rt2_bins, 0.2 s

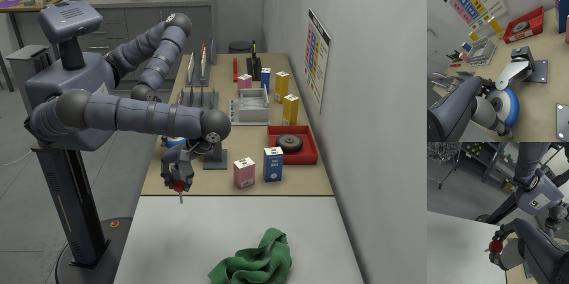R 508 -350 184, 0 0 -100, -96 29 0, 25, tips 15 25 124, 24 65 126, 7 66 125, -10 43 56, -22 42 51. L 377 19 81, -1 -1 -100, -59 -81 1, 96, tips 15 10 124, 21 -100 125, 4 -101 125, -13 -97 122, -28 -95 107. Base. Camera 776 -1053 801, -20 81 -55, 98 22 -3

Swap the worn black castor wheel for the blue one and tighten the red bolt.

0 128 128 128 128 128 128 227 128 128 128 128 128 128 128 128 128 128 128 128 128 128 128 139 130 128 128 128 128 41 128 129 128 128 128 128 128 128 128 128 129 128 128 128 128 128 128 128
